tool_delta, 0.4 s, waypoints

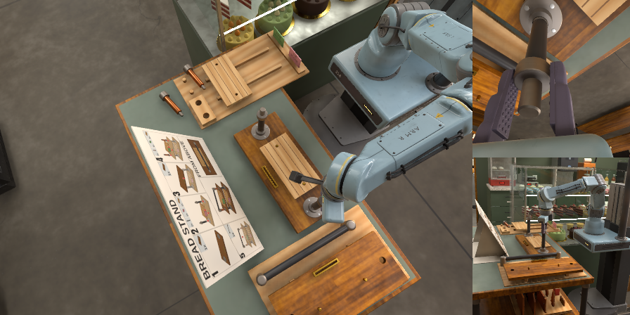R 198 699 126, 0 100 0, 10 0 100, 31. Base. Camera 853, -5 95 32, 100 5 0

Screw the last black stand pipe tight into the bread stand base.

R490495500500500590470 B500500500
